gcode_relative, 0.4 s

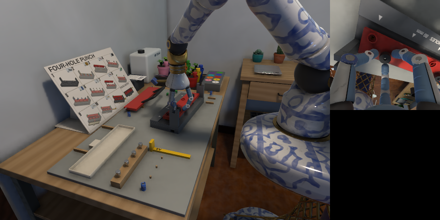R 479 -72 84, -1 0 -100, -22 -98 0, 33, tips 0 -24 147, 20 13 146, -21 13 146. Base. Camera 262 647 453, 32 -83 -45, -94 -34 -3

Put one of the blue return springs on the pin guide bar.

G91 G1 X-1.9 Y-7.8 Z18.2 A0.2 B-0.2 C-0.7 S34.3
